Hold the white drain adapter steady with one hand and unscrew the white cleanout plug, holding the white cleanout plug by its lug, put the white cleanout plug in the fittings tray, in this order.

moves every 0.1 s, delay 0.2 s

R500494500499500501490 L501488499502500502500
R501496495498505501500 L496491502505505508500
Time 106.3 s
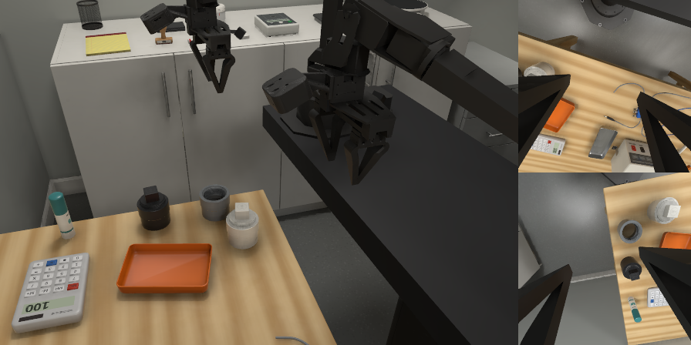C535 R476583441501600501536500407066 L527586374501600499535499406066

R504498487497512501500 L488496505511514517500
R507503476496522501500 L480498509516522528500
R510509466496530500500 L476498511519528536500
R513513460496536499500 L474502512518529539500
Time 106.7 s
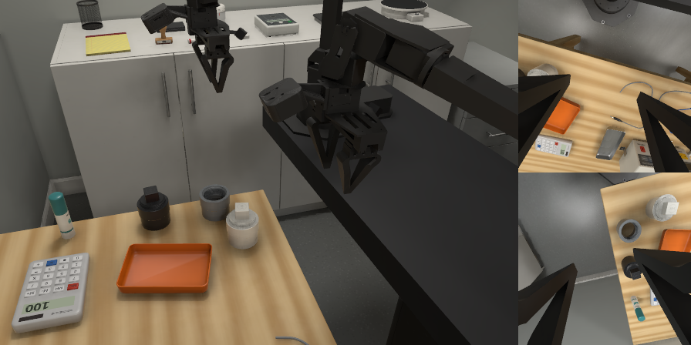C535 R477584438501600500525499403056 L524592376492600505524507403066

R514515457496540498500 L475507512515528539500
R515516455496541497500 L476510511513526537500
R515518455496542497500 L476511510511524535500
R514519455496542496500 L477512509509522533500
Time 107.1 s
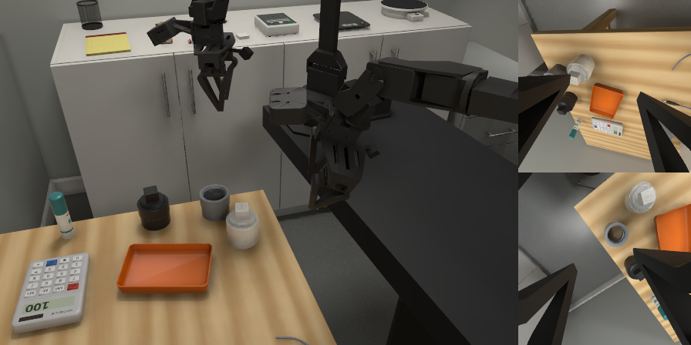C535 R480588429502600497487497401056 L516600379465591524492522403066

R514520456497543496500 L477513508508521532500
R513522457497543495500 L479515509508519531500
R513523459498544494500 L481521509507518530500
R513525461499545494500 L483531509505517528500
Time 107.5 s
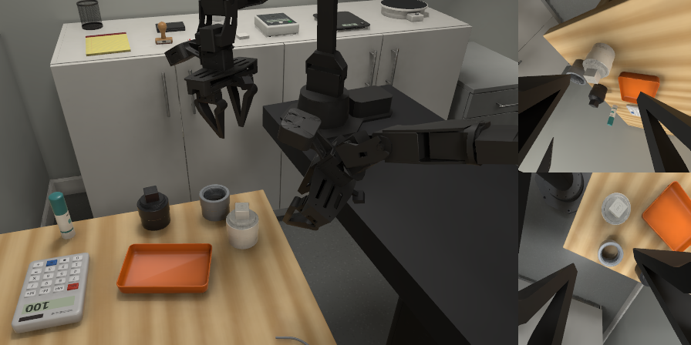C535 R485596416505600494442498418056 L510609383446573542461522411066

R513527462500545493500 L484538509504516527500
R512526465500543494500 L486536508503514524500
R510524470501538494500 L488532507504512521500
R507519477500530495500 L491525505503509517500
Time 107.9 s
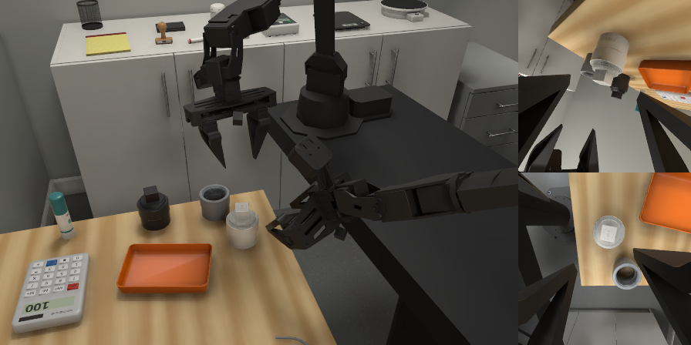C535 R489606404509599492407505463056 L504621386436551558438509422066

R505513483500522497500 L493517503503506513500
R502507488499514498500 L496510502502504509500
R501501491 L497503501
R500497493498503500500
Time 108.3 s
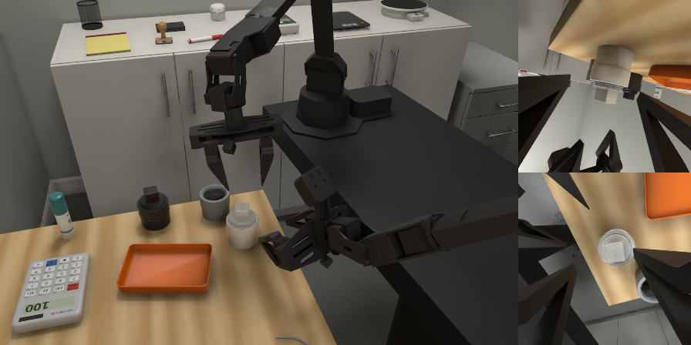C535 R491613400511599492401510489056 L502628388434540564431501428066

hold
R500494495498501501494
R499497497499501501500 L492494503503500502500
R497501501500501501500 L481493507506500504500
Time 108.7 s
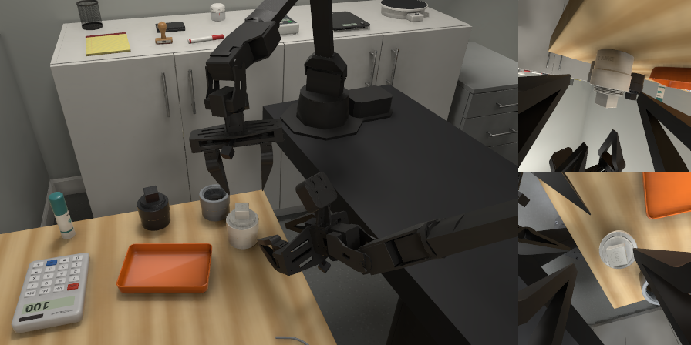C535 R491614399512599492401511493055 L502629388434538565430500428066

R495505504501501501500 L471491513509499505500
R495508505 L466490517510499507500
R494510506501501501500 L468491522510499506500
R494511505 L472492526510500506500
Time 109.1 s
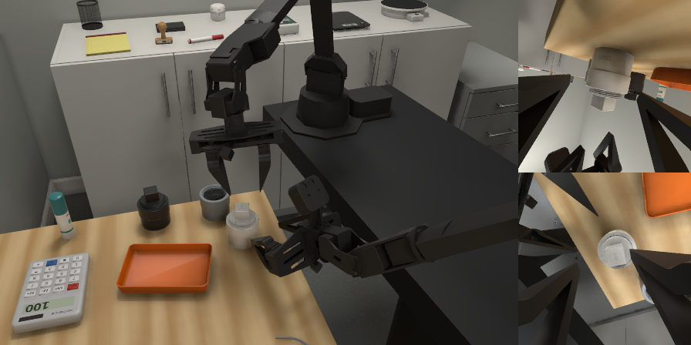C535 R491615400511599493401511494050 L496630390433533566431503428066

R494512504 L477491526509500505500
R495513503500500501500 L482492523506501505500
R496513502 L487491519
R498512501500501500500 L491490513503501503460
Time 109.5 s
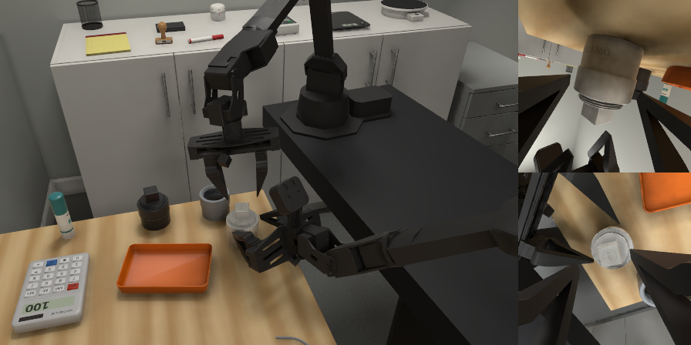C535 R490619401511599493401510495050 L490631396432526568431505428066

R499510500 L494490509502500502460
R499507500 L497490505502500502460
R499504500 L498490504502500502490
L498490503502500502490
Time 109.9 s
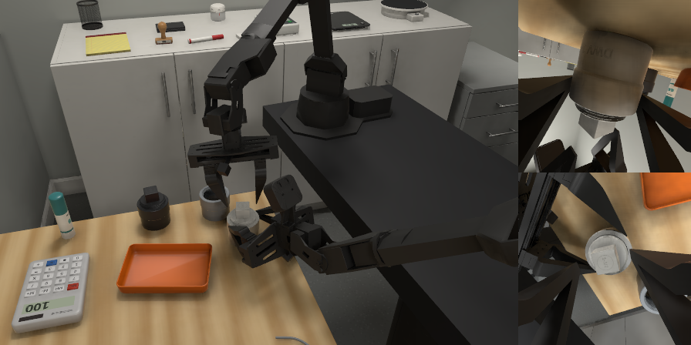C535 R489623402511599494401510495050 L487631399432524569430505429059

L498490503502500501490
hold
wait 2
R499504500499500500500
R499508501499499501500
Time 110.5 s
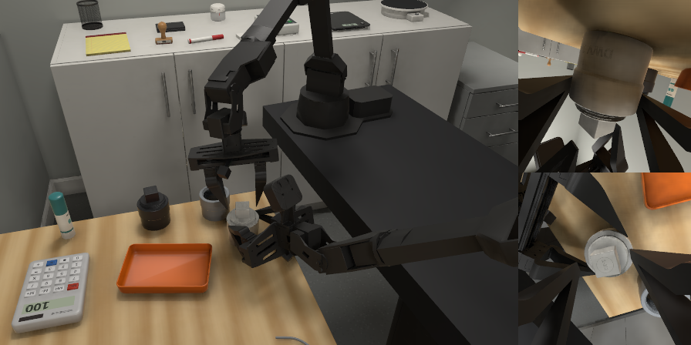C535 R490624402511599494401510495050 L487631399431524569430505428059

R499509502
R499506502
R499503501
hold
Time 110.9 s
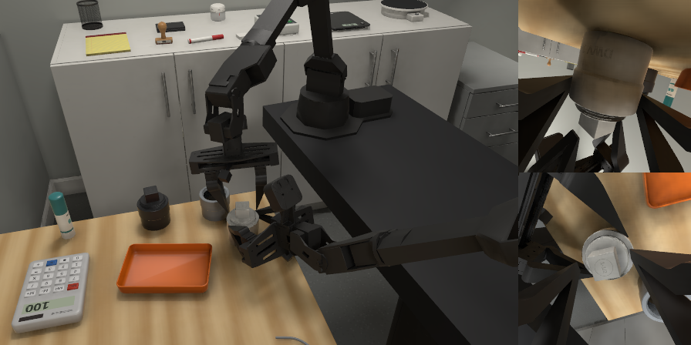C535 R490626402510599494401510495050 L487631399431524569430506428059

hold
R499499500499500500460
R499498500499500500460
R499498499499500500460
R498498499
hold
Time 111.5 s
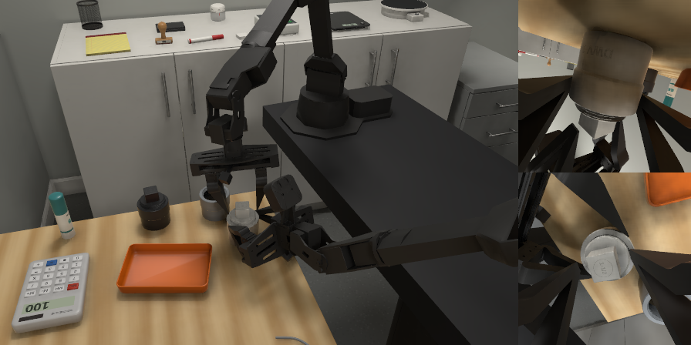C535 R490627402511599494401510494050 L487631399431524569430506428059

hold
R498497499499500500465
hold
R498497499499496501500
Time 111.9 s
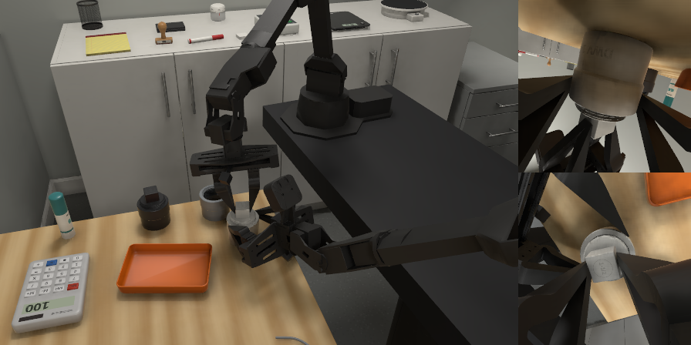C535 R490627403511599494401510494025 L487631399431524569430506428059

R499497499497477502500
R499496499494455504500
R499495499492436505500 L499490503501500502500
R499494499491427506500
R500493499491425506500
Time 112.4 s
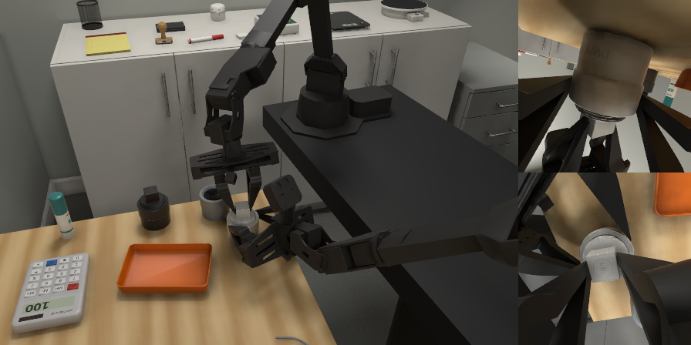C535 R490627403511599494405508469025 L487631399431524569430506428059

R500492498490425506500
R499491498490426506500
R499491497490427507500 L498490502
R499490497489427507500
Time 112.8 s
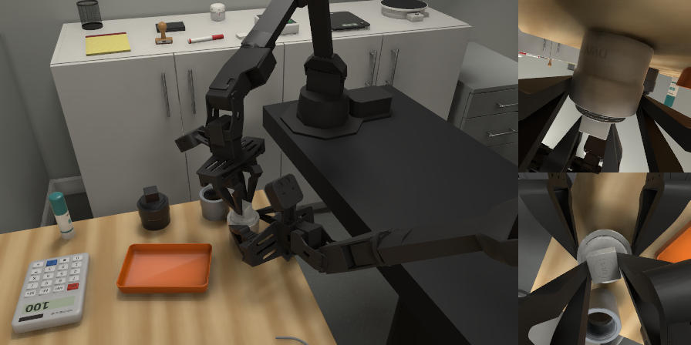C535 R490628403511599494469498405025 L488631399431524569430503429058

R499489497489427507500
R499488497489427507500
R499488497489427507500
R498487497489427507500
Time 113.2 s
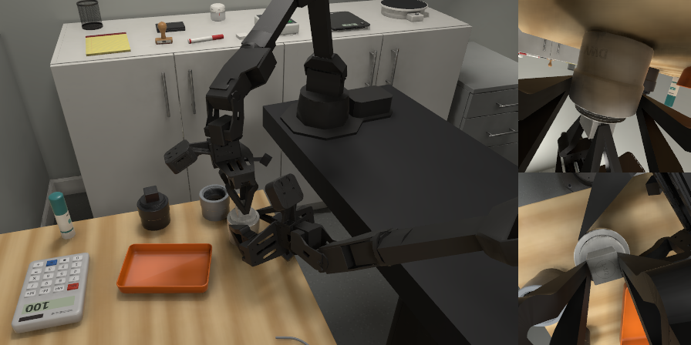C535 R490628402510599493549489414025 L488631399431524569430504429058

R498486497489427507500
R497486498489427507500
R497486498489428507500
R497485498490428507500
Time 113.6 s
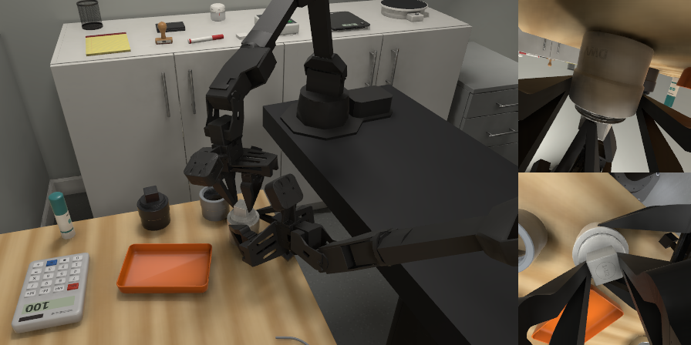C535 R490628402511599493597488479025 L488631399431524569430505429058

R496485498490428507500
R496485498490428507500
R495484498489428508500
R494484497489428508500
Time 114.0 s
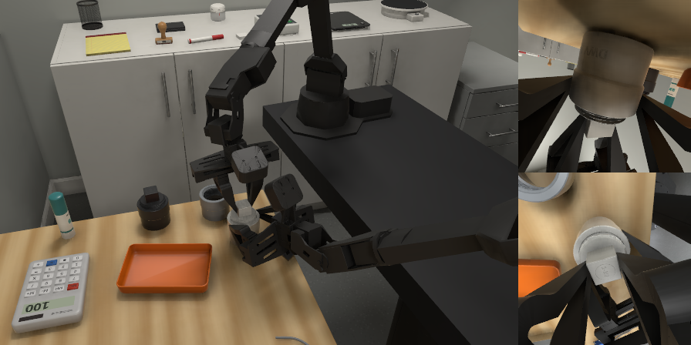C535 R490627402512599493582494558024 L488631400431524569430505429058

R494484497489427508500
R494484496489427508500
R493483496489427509500
R493483496489427509500
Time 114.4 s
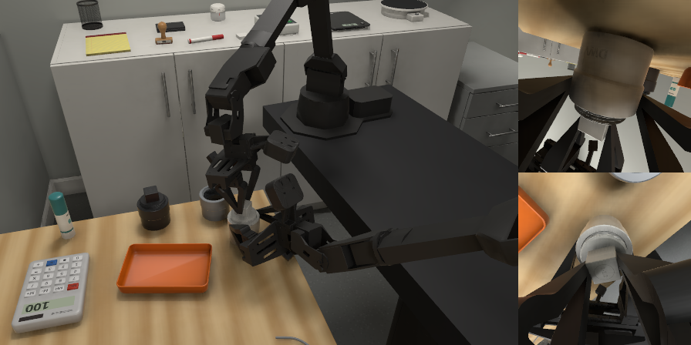C535 R490627403512599494513504599024 L488631400431524569430504429058

R494484495489430508500
R494483495490444507500
R494483495492461506531
R495483495493479504500
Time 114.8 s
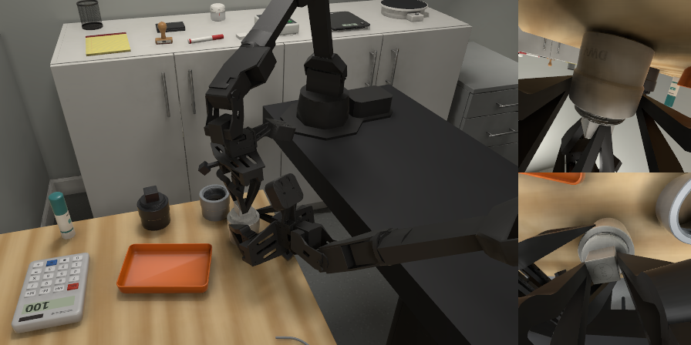C535 R490627403512599495446511584025 L488631400431524569430504429058

hold
hold
R496484494496503502500
R496484494498523501500
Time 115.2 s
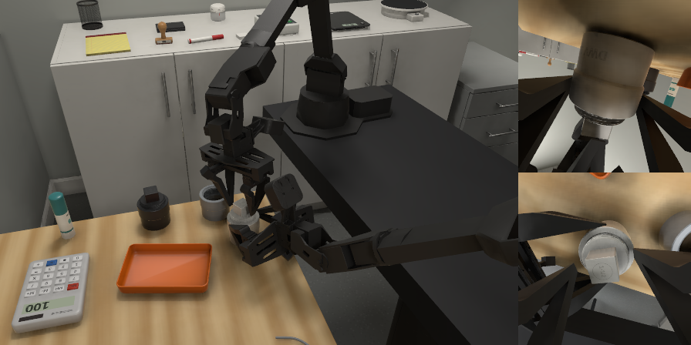C535 R490627403511599495426512567056 L488631399431524569430505429058

R496484494501545499500
R496484494502563497500
R496484494503570497500
R496484495503573496500
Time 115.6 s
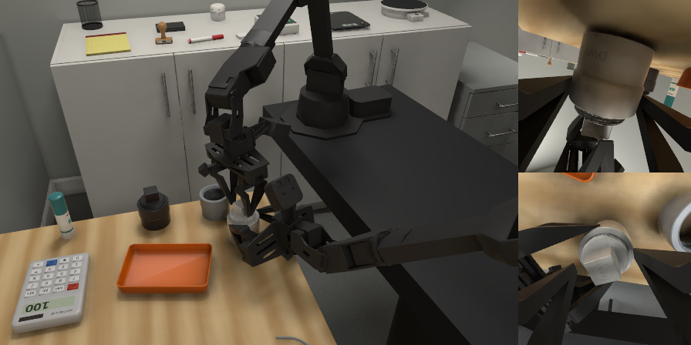C535 R490627403511599495457510590056 L488631399431524569430505429058

R496484495503574496500
R496484495503574496500
R497484495504574496500
R497484496504573496500
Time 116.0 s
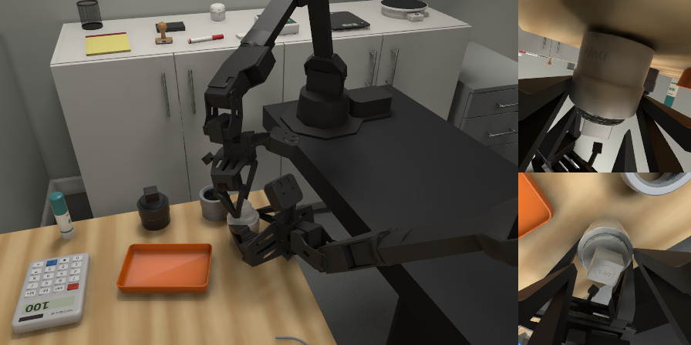C535 R490627403511599494537501593056 L488631399431524569430505429058

R497484496503573496500
R497484496503573496500
R497484496503574496500
R498484496503574496500
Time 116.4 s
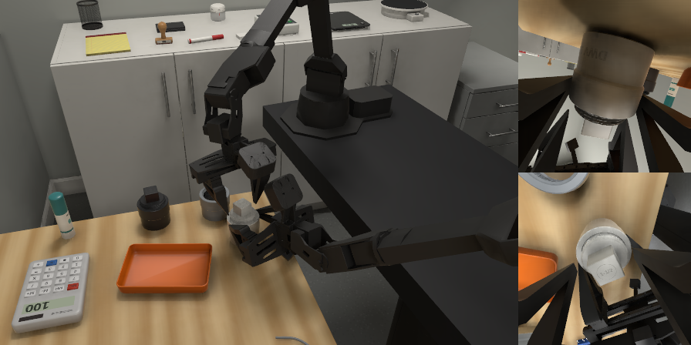C535 R489627402511599493593492535056 L488631399431524569430505429058

R498484497503574496500
R498484497503574496500
R498483497504573496500
R498482496504573496500
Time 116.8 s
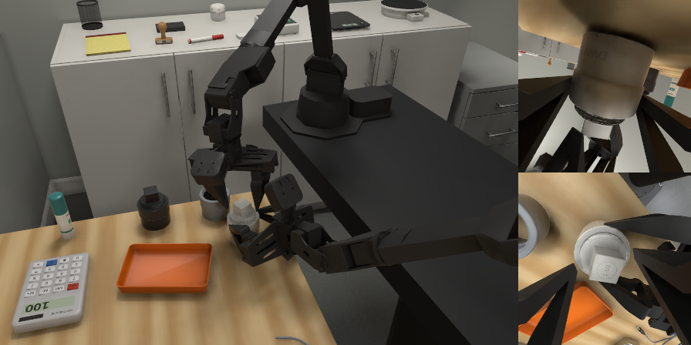C535 R489627403511599493588487454056 L487631399431524569430505429058

R498482496504573496500
R498482496503573497500
R498482495503573497500
R498482495503573497500
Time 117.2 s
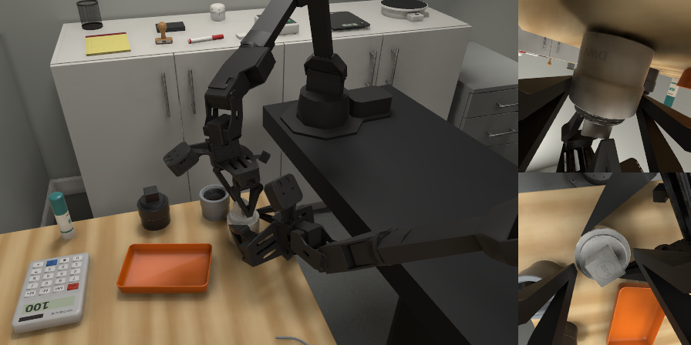C535 R489627403511599493524491403056 L487631400431524569430505429058

R499482495503570497500
R499482495502556498500
R499482495500538499500
R499482495498521500500
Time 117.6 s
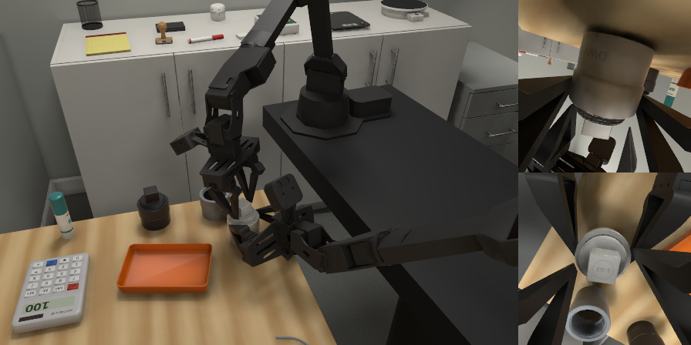C535 R489627403510599494448500415056 L487631400431524569430505429058

hold
hold
R498477495496501503500
R497474495495500503500
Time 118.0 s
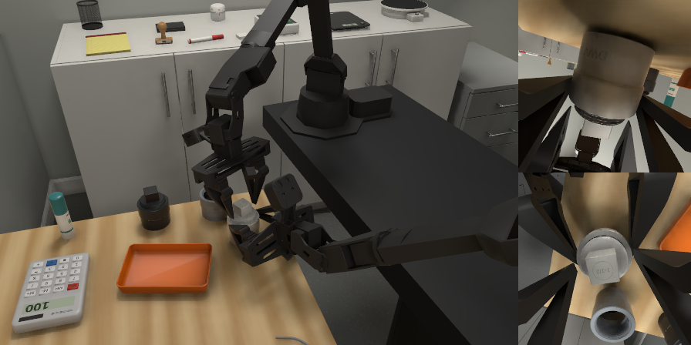C535 R489627403510599494434502425056 L487631400431524569430505429058

R497473495495500503460
R497473494495500503460
R497475494495500503460
R497477494495500503490
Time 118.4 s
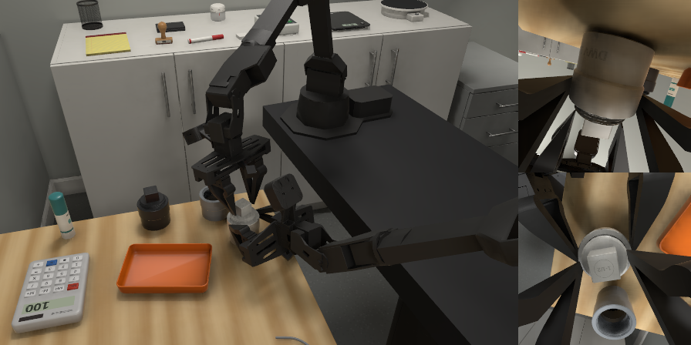C535 R489626403510599494433502426025 L488631400431524569430505429058

R497477494494487504490
R497477493491465506490
R497477494489444508500
R497478494488432508500
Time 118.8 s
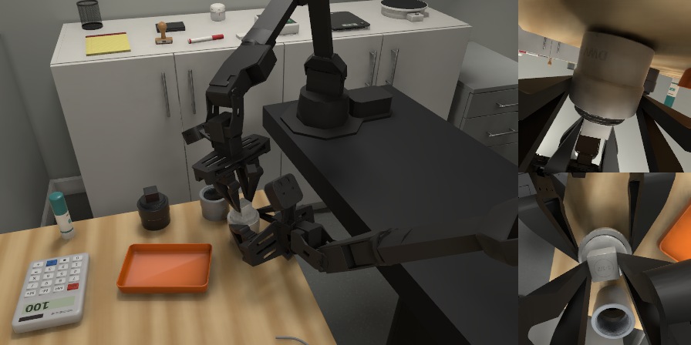C535 R489626403510599494443501418024 L488631400431524569430505429058

R497479494488428508500
R497480494488427508500
R497481495488427508500
R497482495488427508500
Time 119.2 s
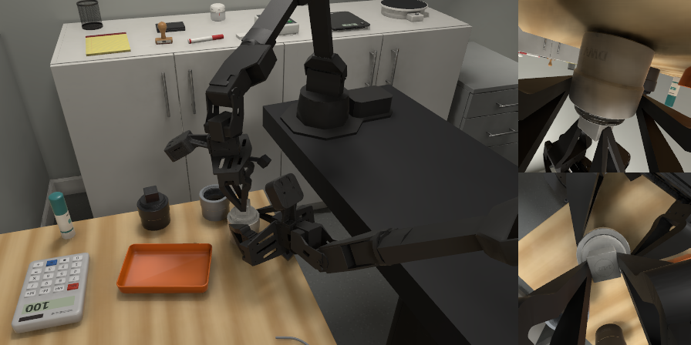C535 R489626403510599494507493400025 L488631400431524569430504429058

R498483495488427507500
R498483495488427507500
R497483495488427507500
R497484496489427507500
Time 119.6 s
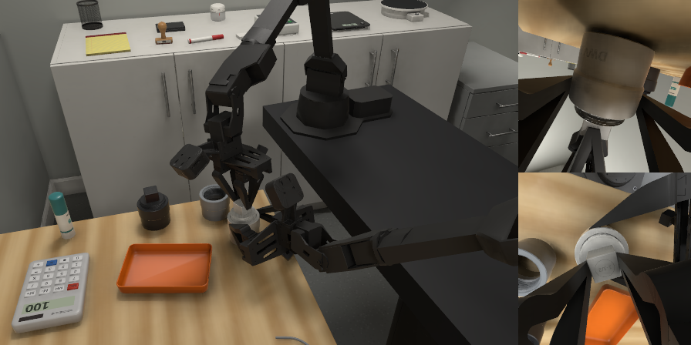C535 R490626403511599493584487448025 L488631400431524569430504429058

R497484496489427508500
R497483496489427508500
R497484496489427508500
R496484496489427508500
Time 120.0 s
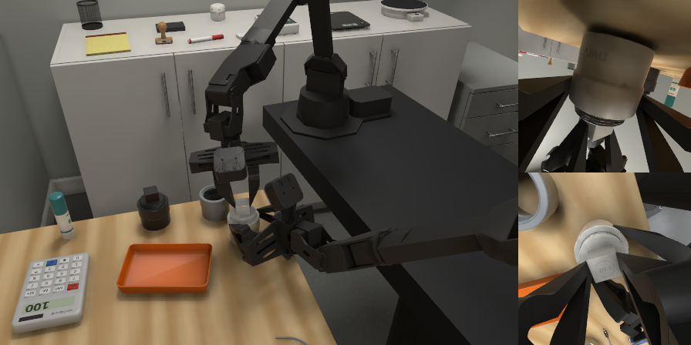C535 R490626403511599493598490518025 L488631400431524569430505429058

R496483496489427508500
R496483496489427508500
R495483496489427508500
R495483495489427508500
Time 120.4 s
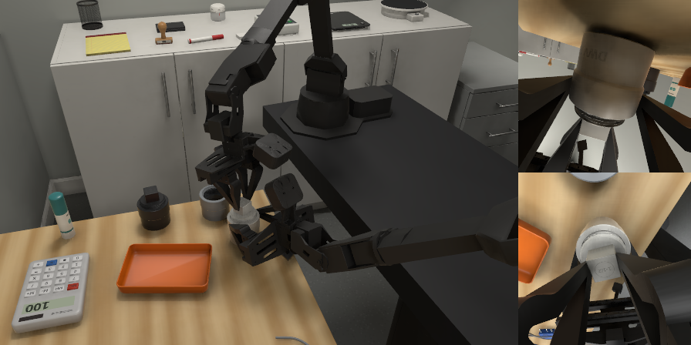C535 R490626403512599494553499585024 L488631400431524569430505429058

R495484495489427508500
R495484495489427508500
R496484494490436507500
R496484494491452506500
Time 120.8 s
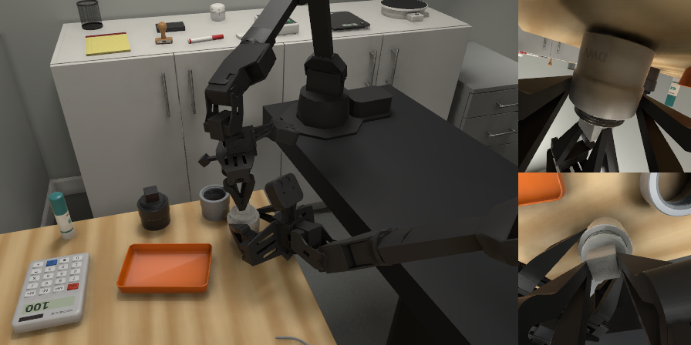C535 R490626403512599495464509593024 L488631400431524569430504429058

R496484493493470505531
hold
R497485493495493503500
hold
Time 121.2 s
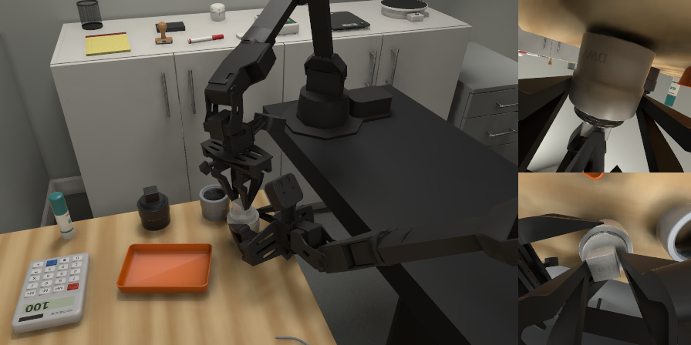C535 R490625403511599495429512570045 L487631400431524569430505429058

R498486494497511501500
R498486494500534499500
R498486494502555498500
R498486494503568497500
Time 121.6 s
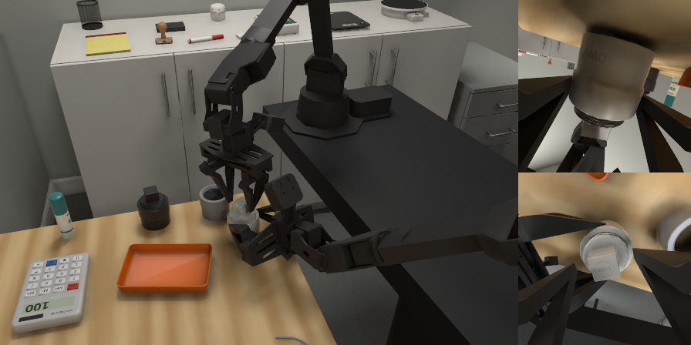C535 R490625403511599495436511576055 L487631400431524569430505429058

R498486495504572496500
R498486495503573496500
R498486495503573496500
R497486495503573496500
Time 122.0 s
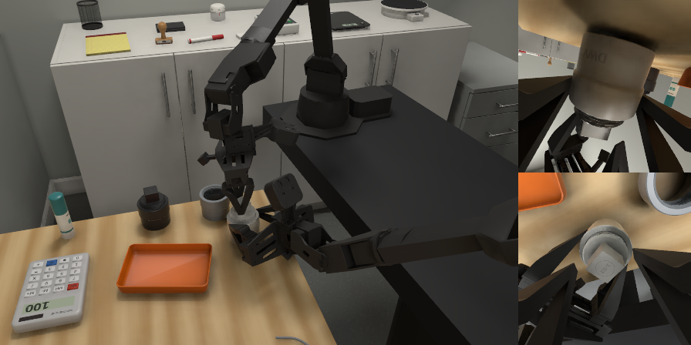C535 R490625403511599494508505600055 L487631400431524569430505429058

R498486496504573496500
R498486496504574495500
R498486496504574495500
R498486496504574496500
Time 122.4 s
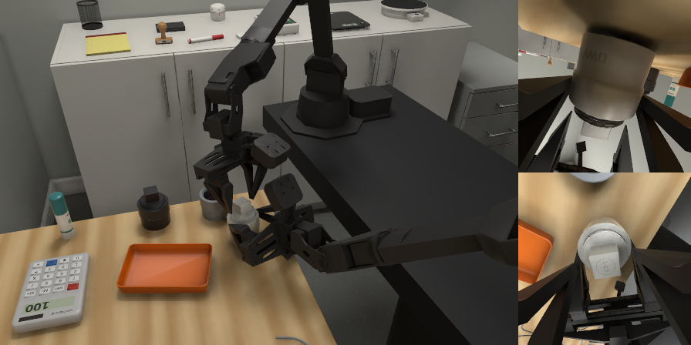C535 R490625403511599493579495561055 L487631400431524569430505429058

R497487497504574496500
R497486497504573496500
R498486497504573496500
R498486497504573496500
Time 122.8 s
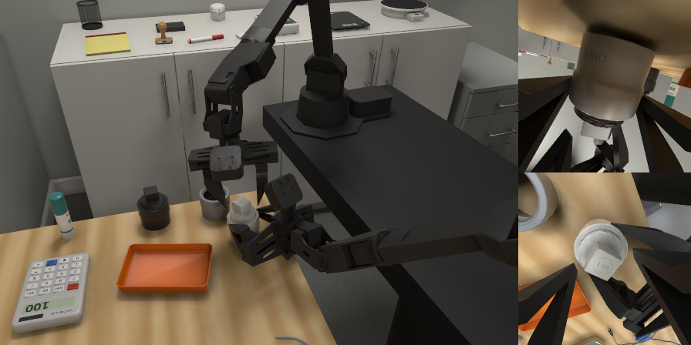C535 R490625402511599493598488482055 L487631400431524569430505429058

R498486498504573496500
R498486498504573496500
R499486498504573496500
R498486497504573497500
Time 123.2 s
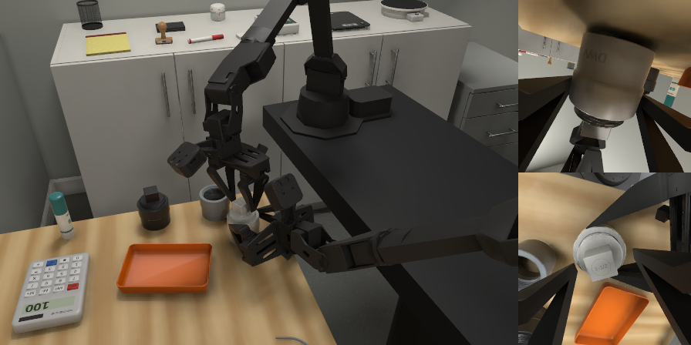C535 R489625402511599493552488415055 L487631400431524569430505429058

R498486497504573497500
R498486497504573496500
R499485496503564497500
R499485496501548498500
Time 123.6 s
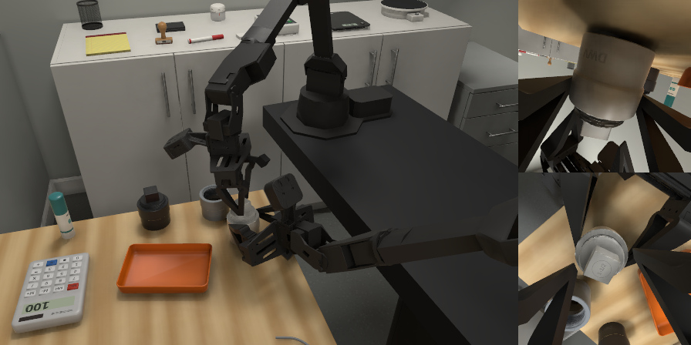C535 R489625403510599493472496404055 L487631400431524569430505429058

R499486496500530500500
hold
hold
hold
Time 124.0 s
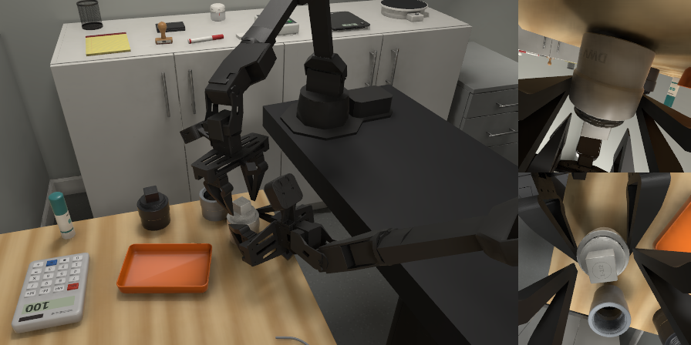C535 R489625403510599494433502425055 L487631400431524569430505429058

R499484498496500502500
R499483500495500502460
R499483500495500502460
R498482499495500502462
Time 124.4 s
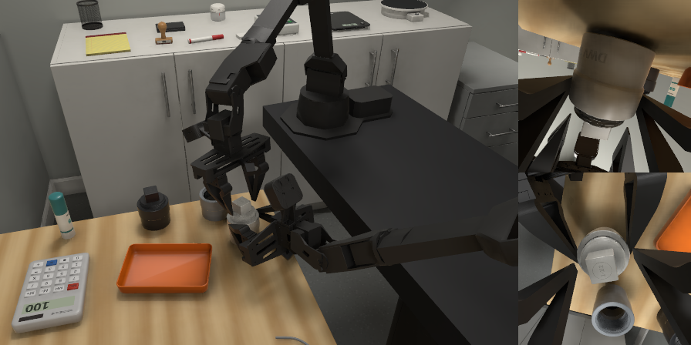C535 R489626403510599494433502426038 L487631400431524569430505429058

hold
R498481498495496503500
R498481498494477504500
R498481498492454506500
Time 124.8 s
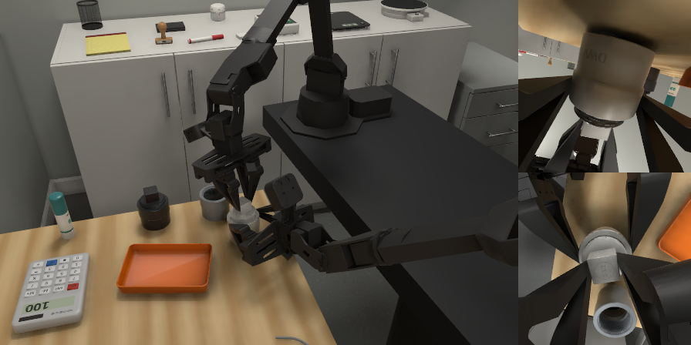C535 R490626403510599493433502426024 L488631400431524569430505429058

R498481498490437507500
R497482498489429508500
R497482498489427508500
R497483497489427508500
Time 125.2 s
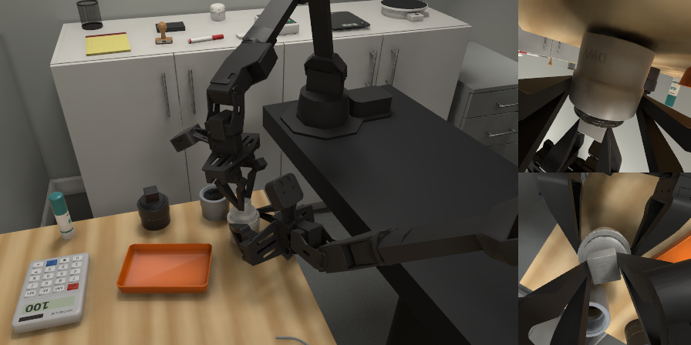C535 R490626403510599493476496403024 L488631400431524569430504429058

R497483497489427508500
R497483496489427508500
R497483496489427508500
R497483496489427507500
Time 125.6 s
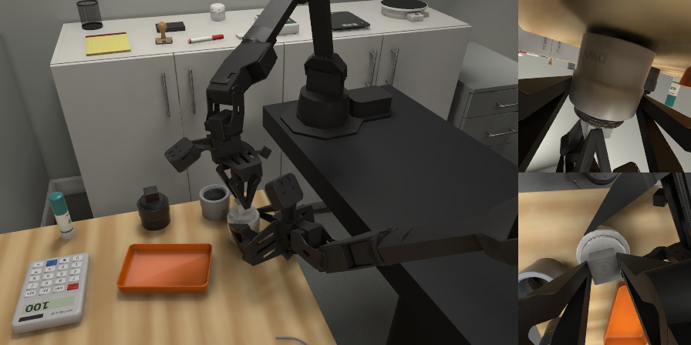C535 R490626404510599493564488424024 L488631400431524569430504429058

R497483495489427507500
R497483495489427507500
R497483495489427507500
R497483494488427508500
